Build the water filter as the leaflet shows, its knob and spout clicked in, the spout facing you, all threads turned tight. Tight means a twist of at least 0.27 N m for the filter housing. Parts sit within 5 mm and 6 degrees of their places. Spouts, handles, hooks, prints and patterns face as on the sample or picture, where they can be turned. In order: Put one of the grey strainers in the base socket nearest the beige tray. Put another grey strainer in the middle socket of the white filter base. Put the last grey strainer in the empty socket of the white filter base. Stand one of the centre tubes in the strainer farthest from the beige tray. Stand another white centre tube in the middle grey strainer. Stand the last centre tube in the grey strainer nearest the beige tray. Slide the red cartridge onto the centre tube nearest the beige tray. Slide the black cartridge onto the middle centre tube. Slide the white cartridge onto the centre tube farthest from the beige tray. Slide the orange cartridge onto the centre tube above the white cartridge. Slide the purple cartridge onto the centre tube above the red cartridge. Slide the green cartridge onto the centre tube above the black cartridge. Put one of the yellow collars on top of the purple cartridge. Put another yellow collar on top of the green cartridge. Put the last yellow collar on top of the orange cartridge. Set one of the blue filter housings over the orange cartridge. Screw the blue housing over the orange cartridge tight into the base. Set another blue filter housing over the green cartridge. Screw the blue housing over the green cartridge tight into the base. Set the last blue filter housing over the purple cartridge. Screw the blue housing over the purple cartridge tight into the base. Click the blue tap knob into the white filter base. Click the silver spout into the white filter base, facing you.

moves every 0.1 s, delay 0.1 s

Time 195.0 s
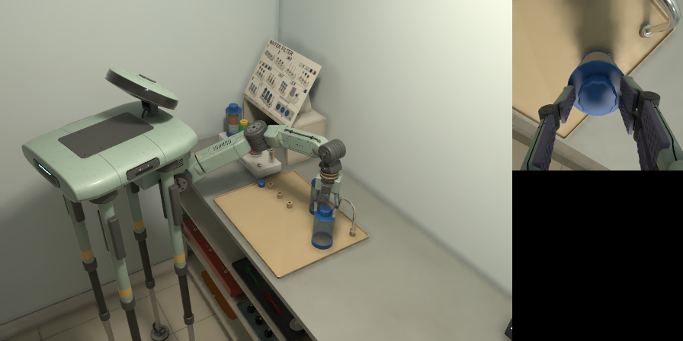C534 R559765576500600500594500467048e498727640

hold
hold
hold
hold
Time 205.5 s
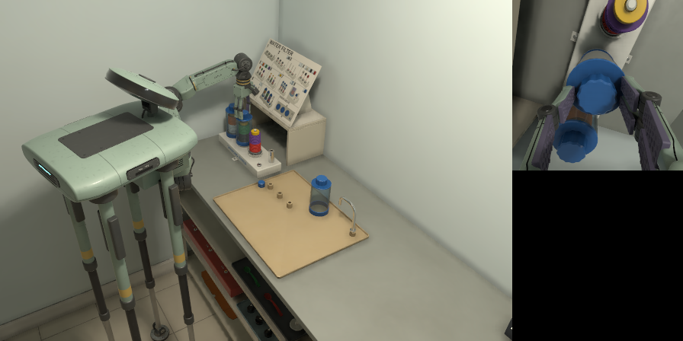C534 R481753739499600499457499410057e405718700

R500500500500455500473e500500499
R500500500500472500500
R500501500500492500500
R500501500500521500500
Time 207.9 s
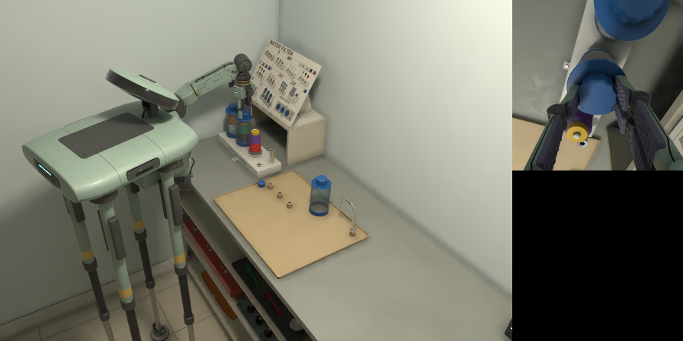C534 R482754738501600500578499562042e406729705

R498500502500557500500e500498499
R498500502500557500500e499496498
R498500502500556500500
R498500502501557500500e500498500
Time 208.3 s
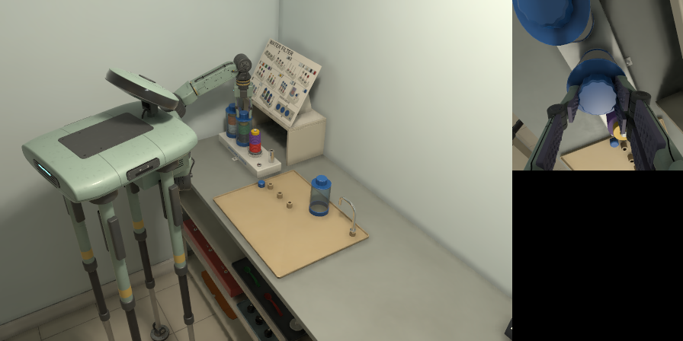C534 R482754738501600499599499486042e406730706

R499500502501558500500e499496498
R499500502501557500500
R499500502501554500500e502507503
R499500502500535500500
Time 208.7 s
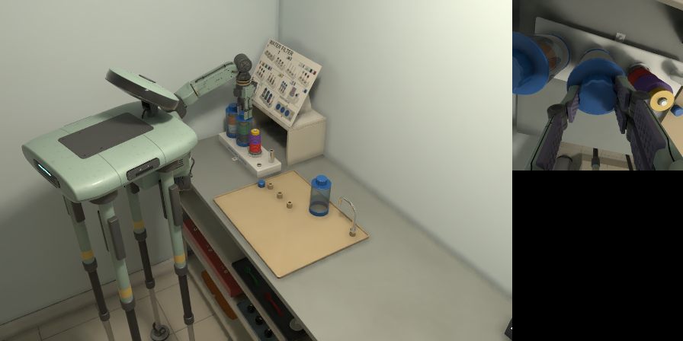C534 R482754738500600499558499418042e406730706

hold
hold
hold
R500499501500500500515
R500499501500496500500
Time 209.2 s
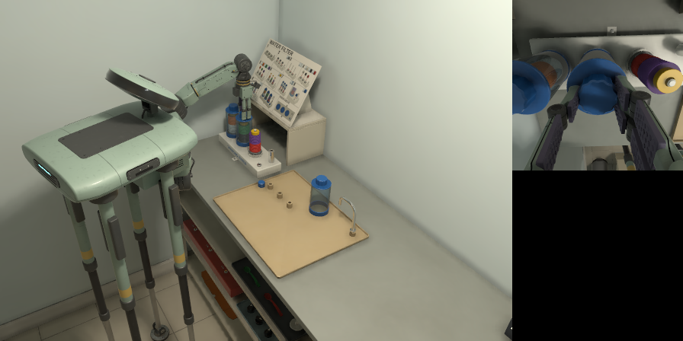C534 R482754738500600499547499412042e407731706

R500499501500476500500
R500500500500455500500e496491496
R500500500501444500500
R499500500500442500500e495488494
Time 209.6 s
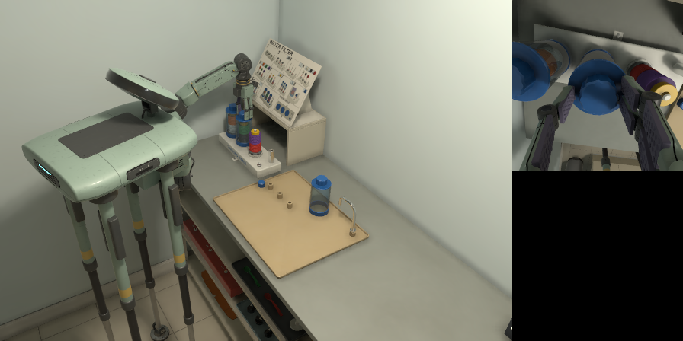C534 R482754739500600499580499440057e406728705

R500500500500443500500
R500500500500442500500e497487494
R500499500500441500500
R499499500500441500500e497486492
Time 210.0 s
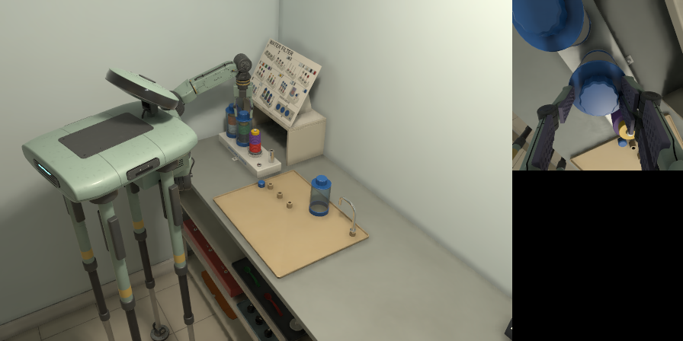C534 R482754739500600500598500517057e405723703

R500500500500441500500
R500500500500442500500
R501500500500441500500
R500500500500442500500e499497499
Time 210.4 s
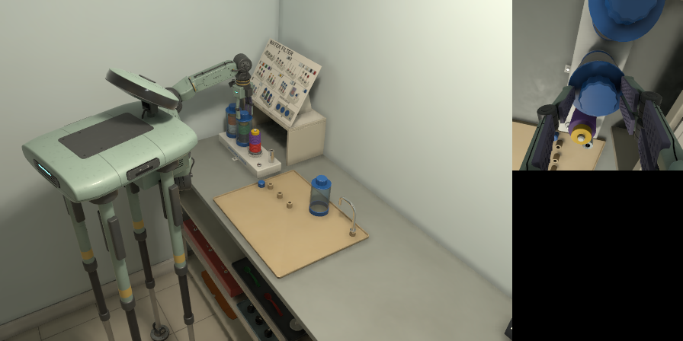C534 R481753739500600500553500585057e404719700

R500500500500441500500e500502502
R500500500500443500500
R500500500500441500500e500502500
R500499500500441500500
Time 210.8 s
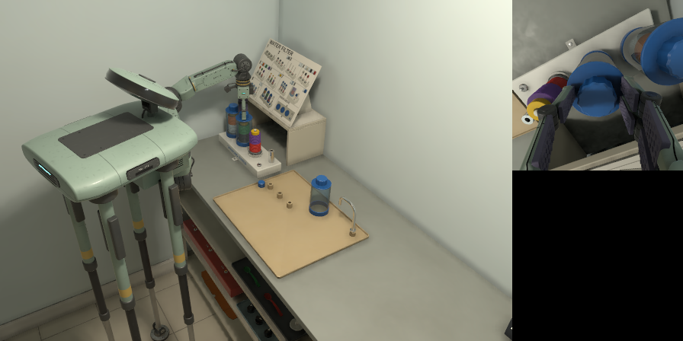C534 R481754739500600500473500596057e404719700

R500500500500441500500e500501500
R500500500500441500500
R500501500500443500500e500498499
R500500500500441500500e501501501
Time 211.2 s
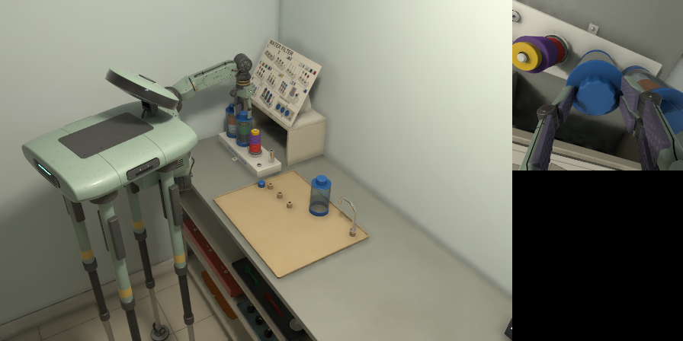C534 R481753739500600500410500543057e404718700

R500500500500443500500
R500500500500442500500e501504502
R500500500500441500500
R500501500500442500500e501503502
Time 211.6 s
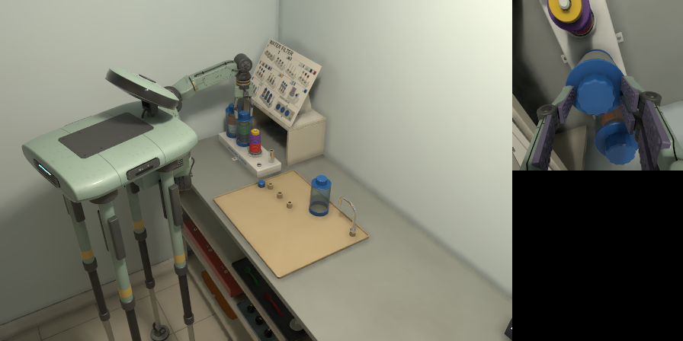C534 R481753739500600500407500462057e405719700

R500499500500442500500
R500500500500443500500
R500500500500447500500
R500500500500455500473
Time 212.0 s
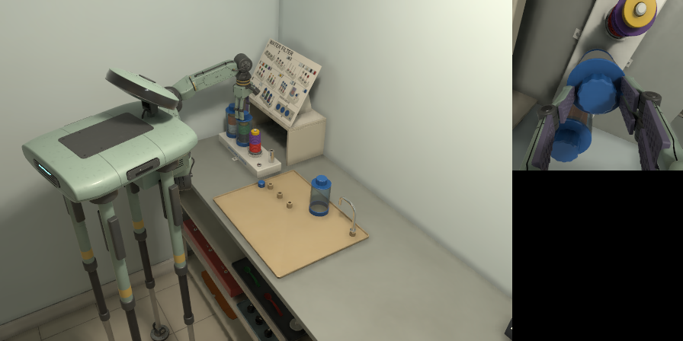C534 R481753739500600500465499406057e405718699

R500500500500472500500
R500501500500493500500
R500501500500521500500
R500501500500544500500
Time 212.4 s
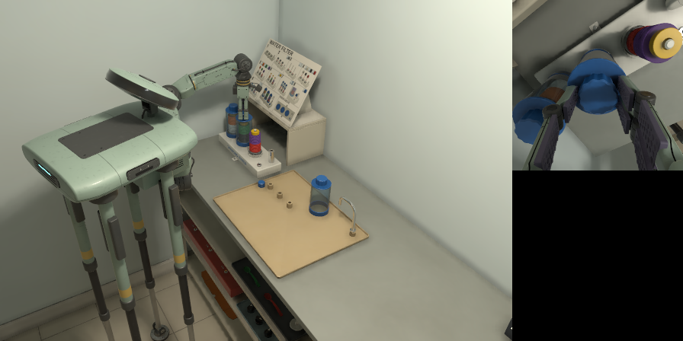C534 R482754739500600499493499400042e405717699

R500501500500555500500
R500501500500558500500e501513508
R500501500500557500500
R499501500500558500500e501511506
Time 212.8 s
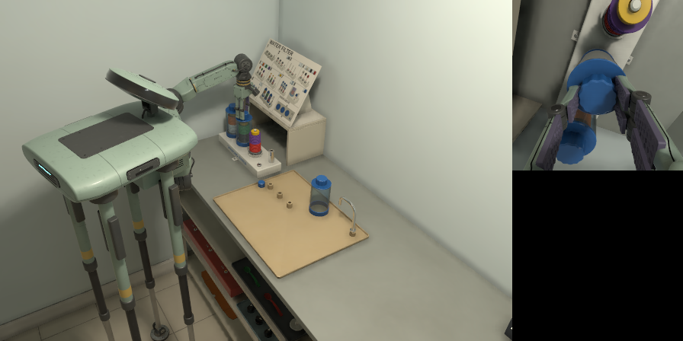C534 R482754739499600500426499433042e405723703

R499501499500558500500
R499501499500558500500e501511505
R499501499500557500500
R499501499500557500500e499508503
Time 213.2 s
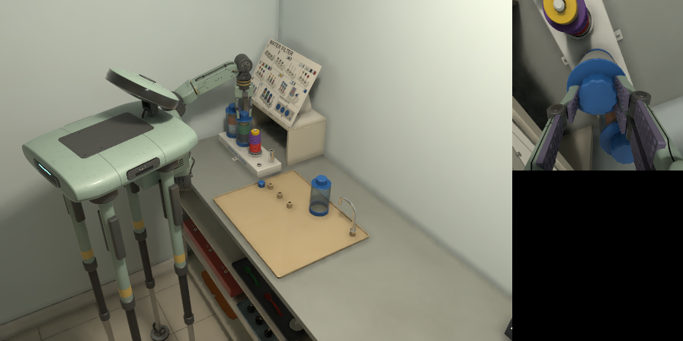C534 R482754739500600501400500510042e406728705

R498501499500558500500e496499499
R498501499500557500500
R498501500500556500500e499505502
R498501500500557501500e498498499
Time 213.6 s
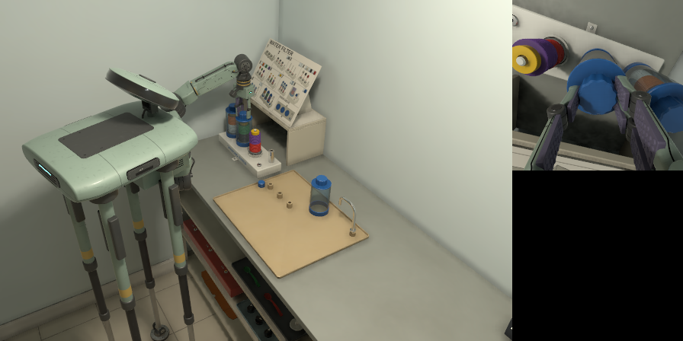C534 R482754739500600501440500580042e406729706

R498501500500557501500e499497499
R497501500500557501500
R497501500500557501500e498499499
R497501501500558501500e498496498
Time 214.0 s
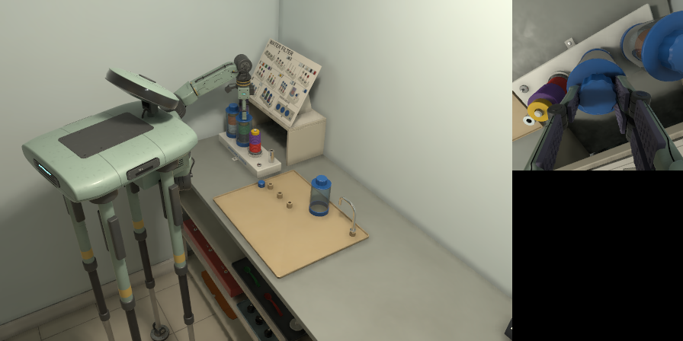C534 R482754739501600500516499599042e406729706

R497500501500558501500
R498500501500558500500e499499499
R498500501500558500500e498497498
R498500501500557500500
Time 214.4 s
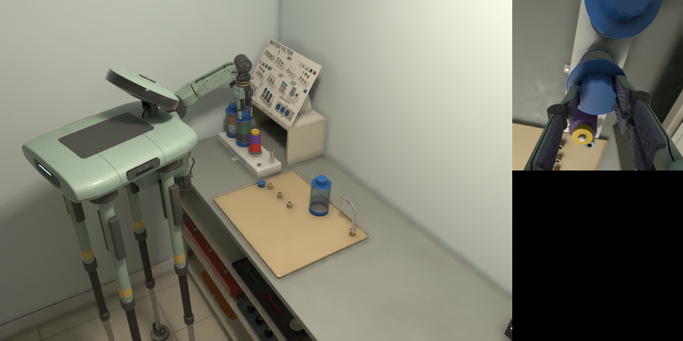C534 R482754738501600499589499545042e405729705

R498500502501557500500e499498500
R498500502501557500500e498495498
R498500502501557500500
R499500502501557500500e503509504
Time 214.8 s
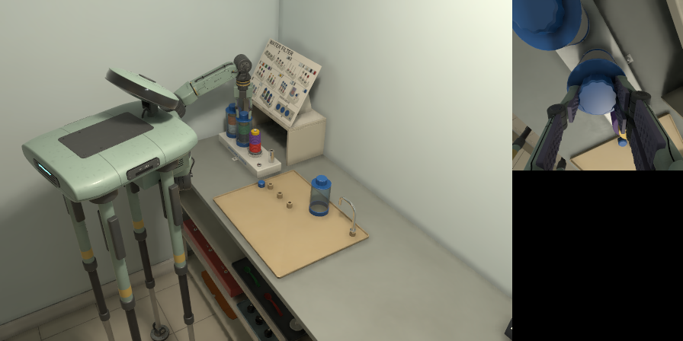C534 R482754738500600499597499475042e406730706

R499500502500557500500e500501500
R499500501500554500500e499495498
R499500501500535500500
hold
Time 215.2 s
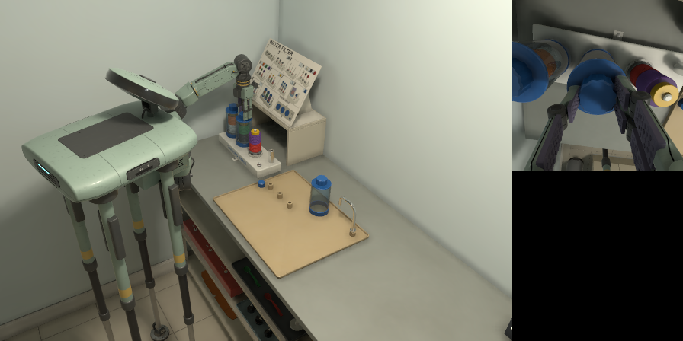C534 R482754738500600499552499415042e406730706

hold
hold
R500499501500500500515
R500499501500496500500
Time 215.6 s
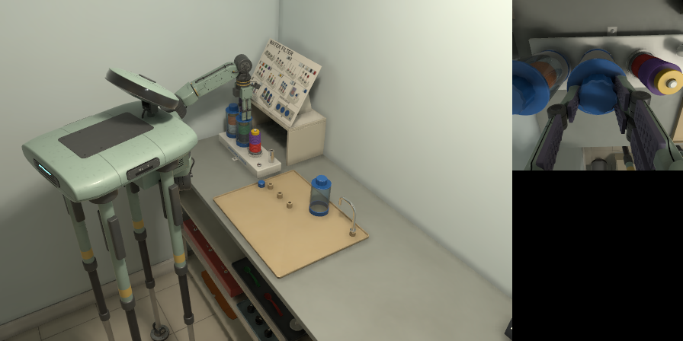C534 R482754739500600499548499412044e406730706

R500499501500476500500e498494497
R500500500500455500500
R500500500500444500500e495488494
R500500500500441500500
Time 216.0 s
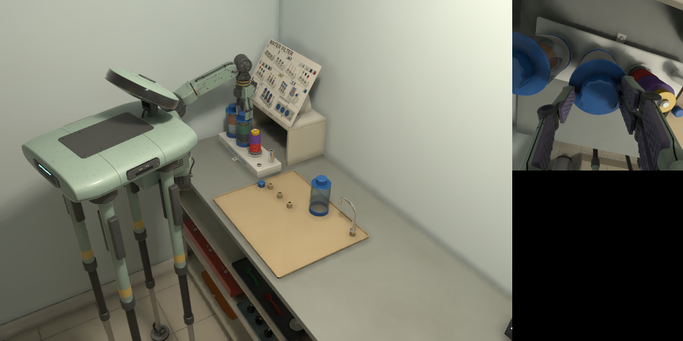C534 R482754739500600499586499449057e405727704

R500499500500442500500e496487493
R500500500500442500500
R500500500500442500500e497486492
R500500500500441500500
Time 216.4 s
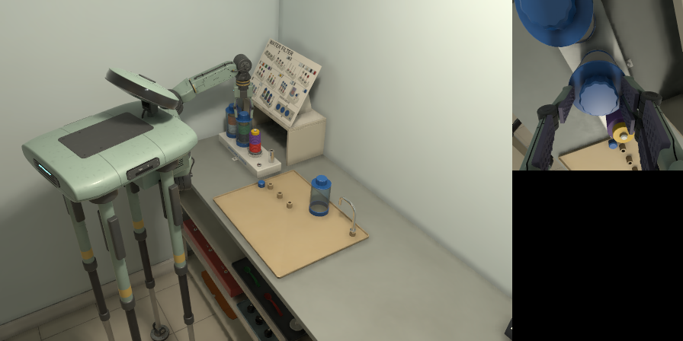C534 R482754739501600499596500529057e404722702

R500500500500442500500
R500500500500441500500e499497498
R500500500500442500500e500501501
R500500500500442500500
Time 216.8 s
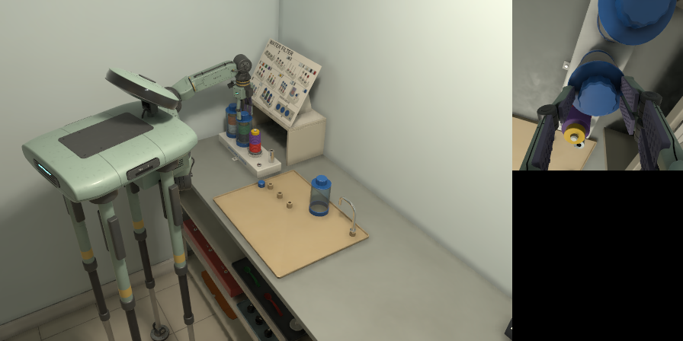C534 R481754739501600500543500590057e404720701

R500500500500441500500e500498499
R500499500500441500500e500502501
R500500500500441500500
R500500500500442500500e501501501
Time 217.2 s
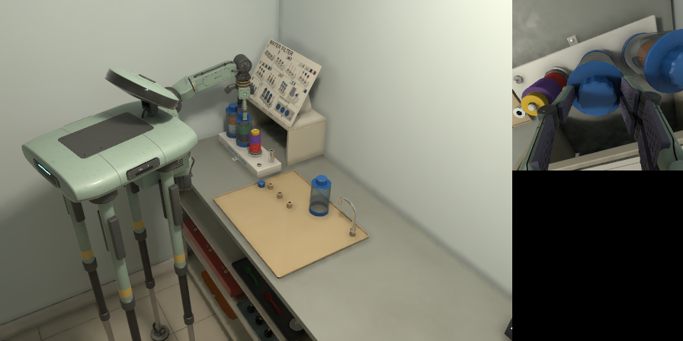C534 R482754739500600501462500592057e404720701

R500500500500442500500
R500500500500441500500e501500500
R500500500500442500500
R500500499500441500500e501499499
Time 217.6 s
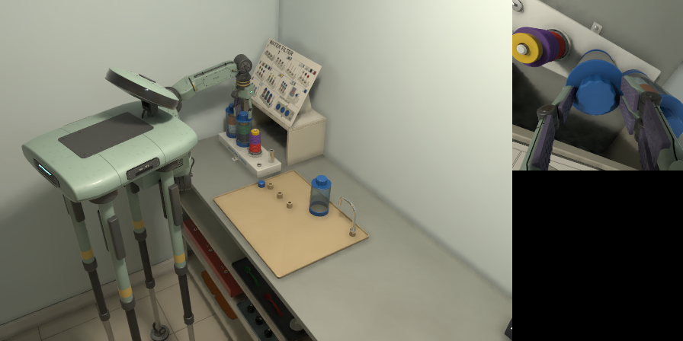C534 R482754739500600501406499533057e404719700

R500500500500442500500e501502501
R500500500500441500500
R500500500500441500500e500501501
R500500500500442500500
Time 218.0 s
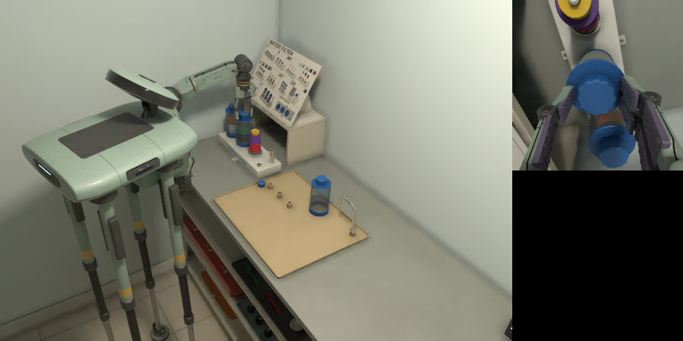C534 R481754739499600500412499452057e404719700

R500501500500442500500e500504502
R500500500500443500500
R500500500500447500500
R500499500500454500473
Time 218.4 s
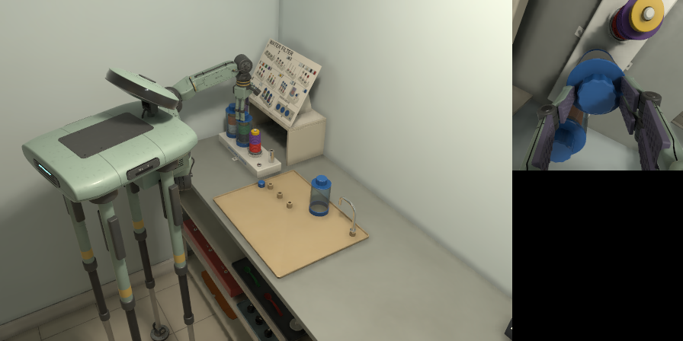C534 R482754739499600499473499404057e405718700

R500500500500472500500
R500501500500493500500
R499501500500520500500
R500501500500542500500e499509505
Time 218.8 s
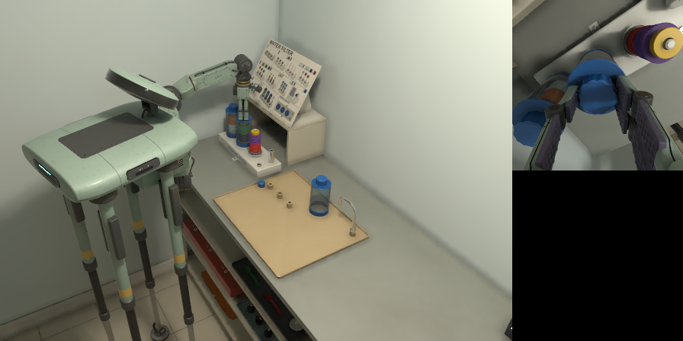C534 R482754739499600499487499401042e404718700

R500501500500553500500
R500501500500555500500
R499501500500555500500e500512506
R499501499500556500500
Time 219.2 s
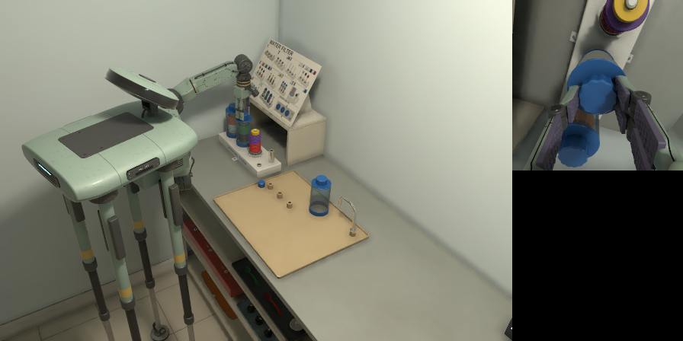C534 R482754739499600500422499438042e405723703

R499501499500554500500
R499501499500555500500e501511505
R499501499500555500500
R498501499500555500500e499510504
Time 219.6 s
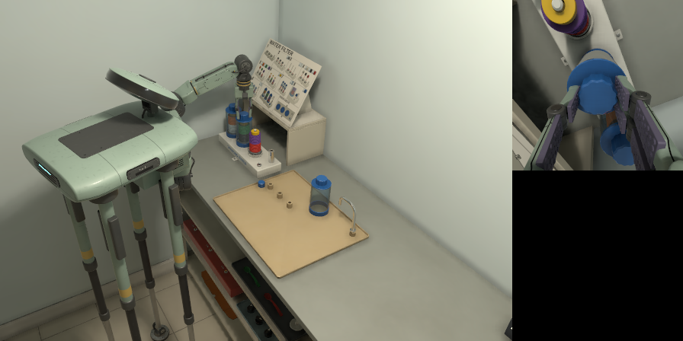C534 R482755739500600501401499511042e406728705

R498501499499555500500e498503501
R498501499499555500500e497498499
R498501499500554500500
R498501500500555500500e499505502
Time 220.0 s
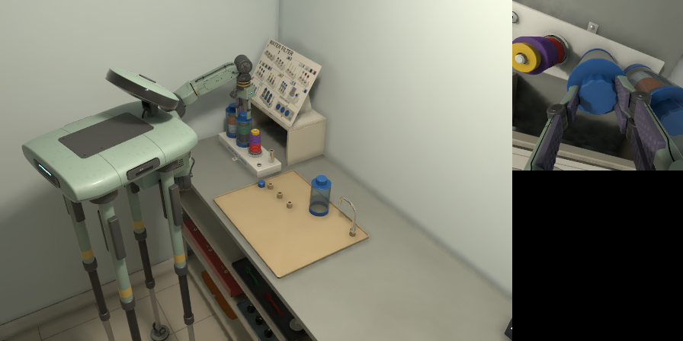C534 R482755739500600501437499578042e405729705

R498501500500554501500e498497498
R497501500500554501500
R497501500500554501500e500504502
R497501500500554501500e498497499
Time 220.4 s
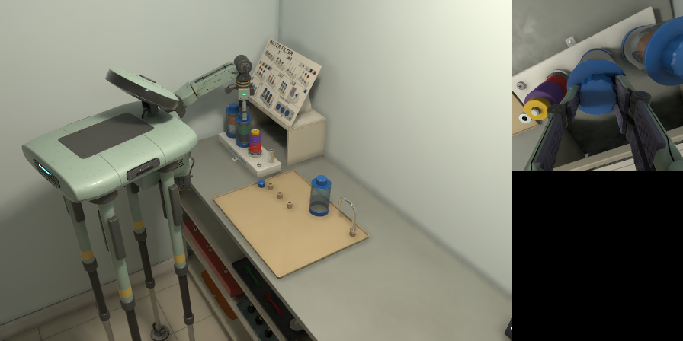C534 R482755739501600501509499600042e405730706

R497501501500555501500e498496498
R498501501500555501500
R498501501500554501500e499499499
R498500501500554501500e499496498
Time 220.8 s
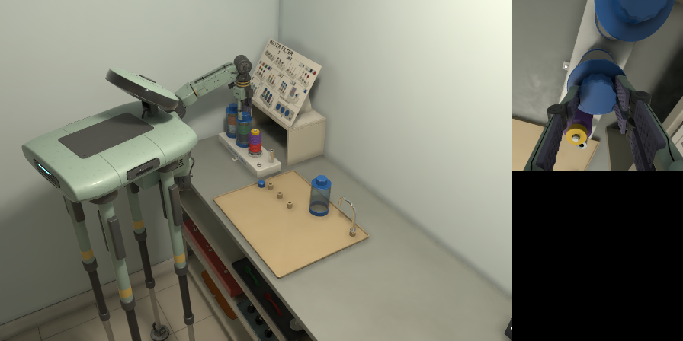C534 R482755738501600500577499564042e405730706

R498500501500554500500
R498500502500552500500e500501500
R498500502501546500500e498494497
R499500501501537500500
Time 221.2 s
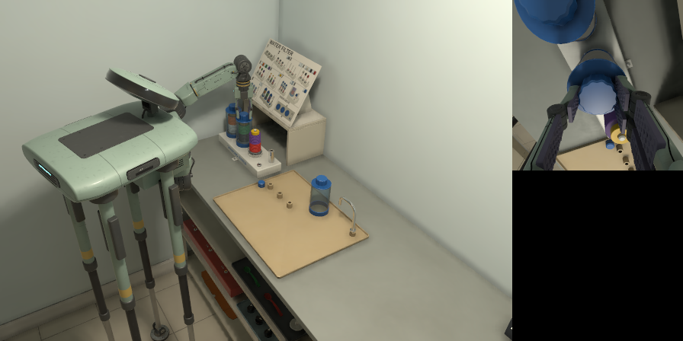C534 R482755738501600499600499496042e405729705

R499500502501528500500e500501501
R499500501501520500500
R499500501501511500500
hold
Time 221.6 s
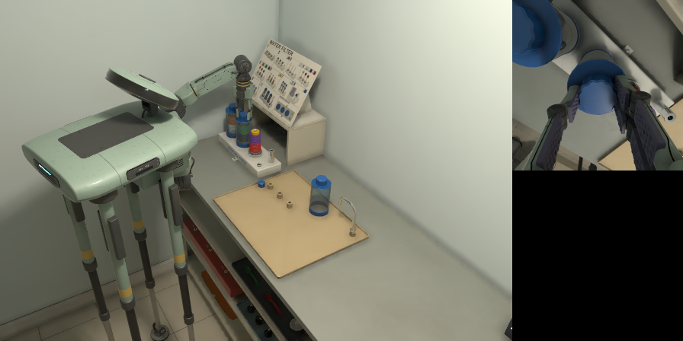C534 R482755738500600499594499466042e405730706

hold
R499500501500507500500
R499500501500513500500
R499500501500516500500
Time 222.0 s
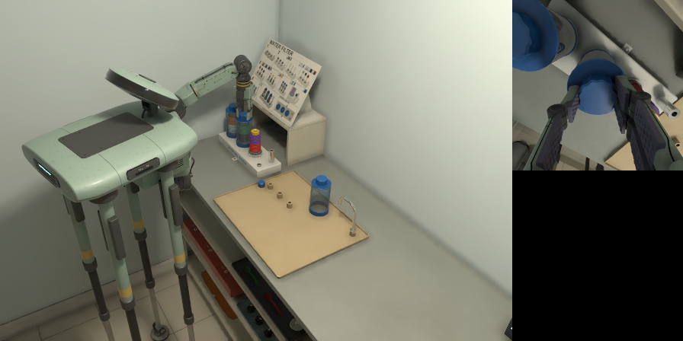C534 R482755738500600499591499458042e406731706

R499500501500515500500e500501500
R499500501500511500500
hold
hold
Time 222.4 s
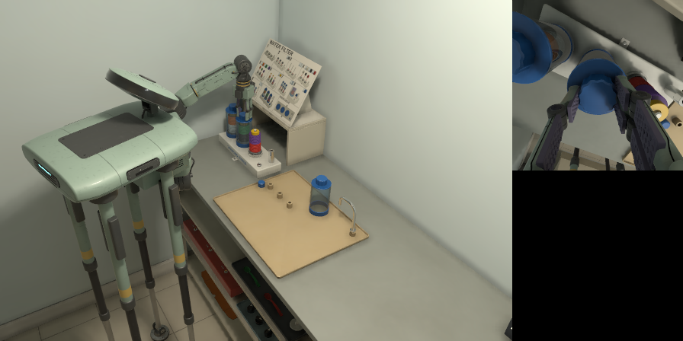C534 R482755738500600499584499446042e406731706

R499501501500501500512
hold
hold
R501498500
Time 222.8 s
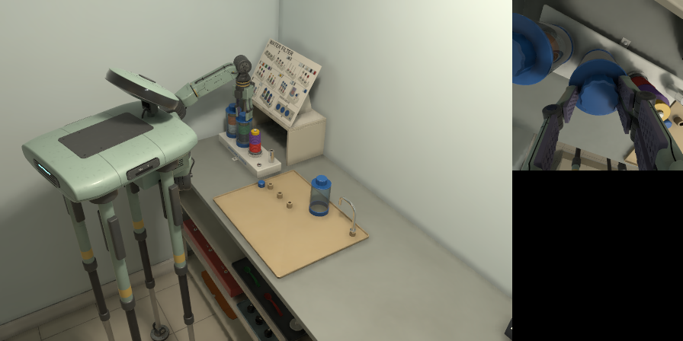C534 R481755739500600499584499445054e406731706

R501491500
R501482499501500500500
R504475494502500499500
R509472486503500498500e505483493
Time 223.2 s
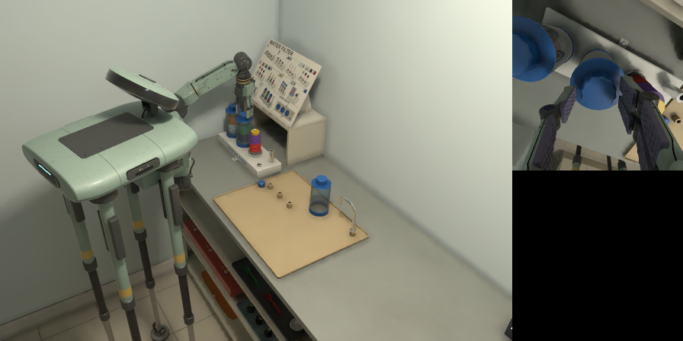C534 R482749738501600500583500445054e408728705

R519480472e507485494
R527492460502500499503e511490497
R532501454500500500500e516495499
R532503453498500501500e521496499
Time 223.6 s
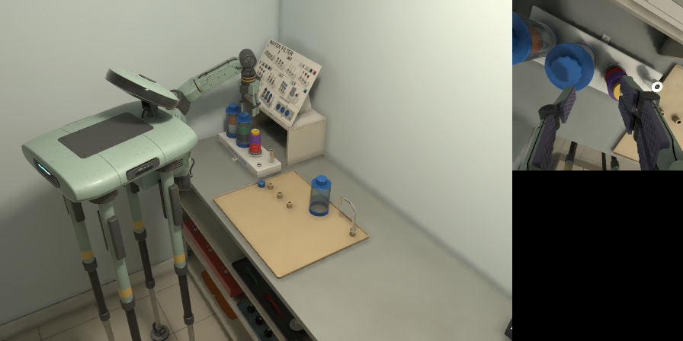C534 R492744724502600503584500445057e412723704

R533504451e525496499
R532504452498500501500e526495498
R532504452498500501500e528494496
R532504452e529494494
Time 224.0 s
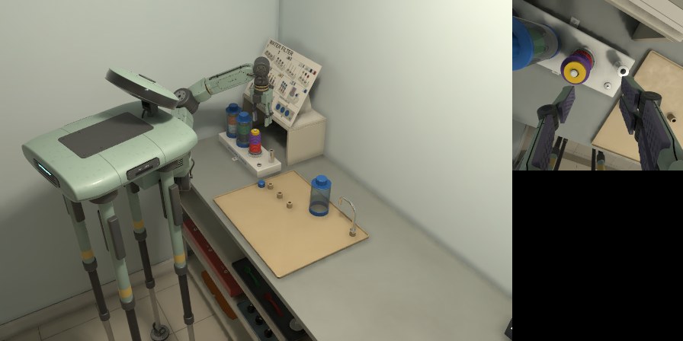C534 R505746704500600501584500445057e423721702

R533505451499501500500e531494493
R533504452e532494492
R532503453e533494490
R532504453e535495488
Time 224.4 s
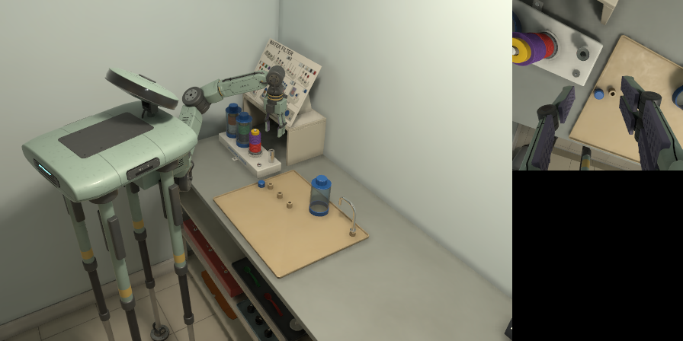C534 R519747683500600500583500444057e436718699

R532504453e536495486
R533504451e538495483
R533504451
R533504452e544508482
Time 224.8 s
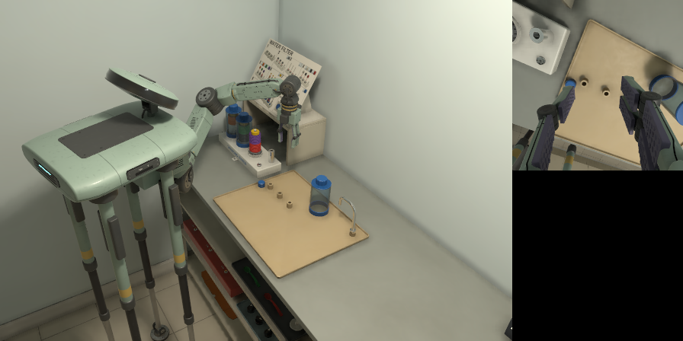C534 R532749663500600500583500444057e452717692

R533504452
R532505453
R532504452e539500470
R532504452e536499467
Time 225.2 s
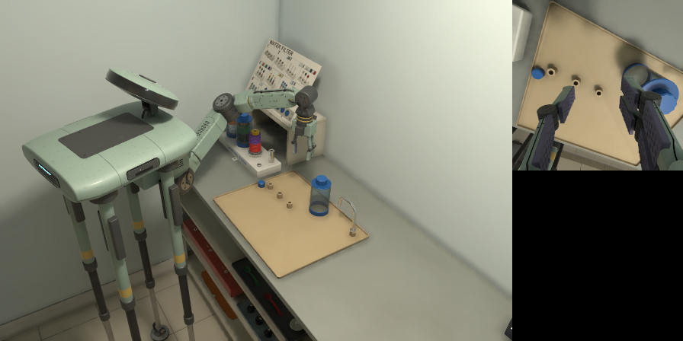C534 R548751641499600500583500444057e470719682

R532504453e535500464
R530504455e533502463
R523503467e524502471
R516502478
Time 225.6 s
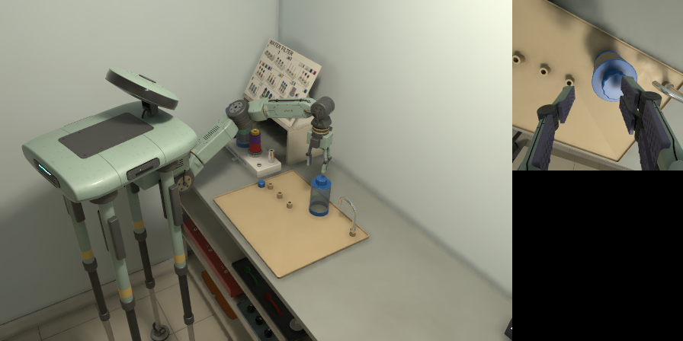C534 R558752625499600500583501444057e483720667

R508501491
R502500497
hold
R500499500500501500500
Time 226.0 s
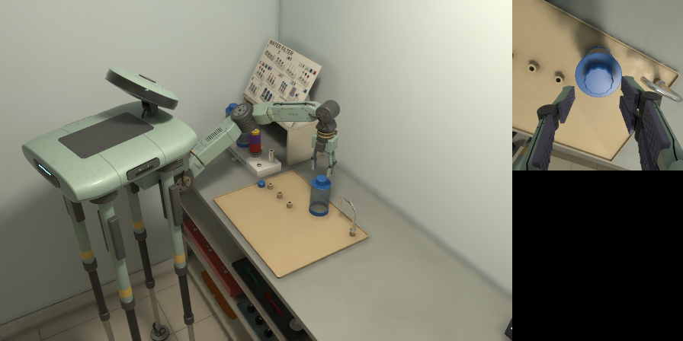C534 R560753623500600500583500444057e485720665

hold
R500500500
R500501501
R501506501
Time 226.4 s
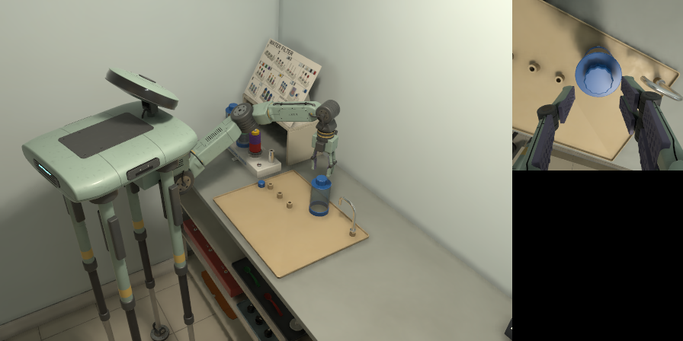C534 R560753623500600500583500444057e485720665

R502512501
R502522501
R501529501e500510510
R500526501
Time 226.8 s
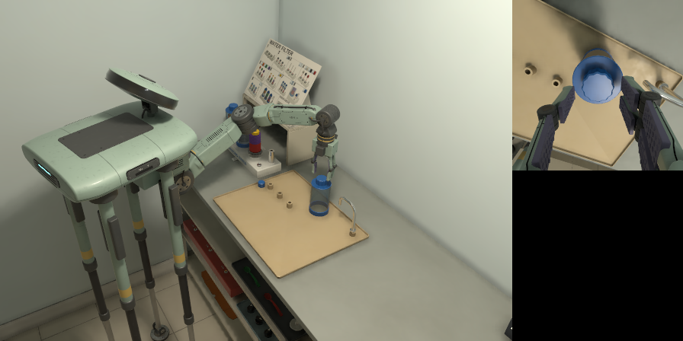C534 R561761623500600500583500444057e486724667

R500517500500500500473
R500508500
R500504500
hold
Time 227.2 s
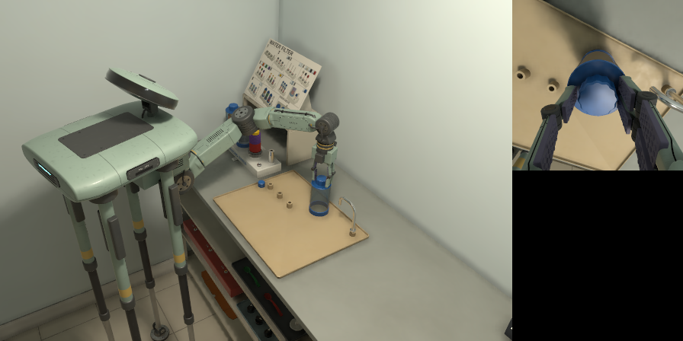C534 R561766624500600500583500444043e486726669

hold
hold
hold
R499492502500499500500
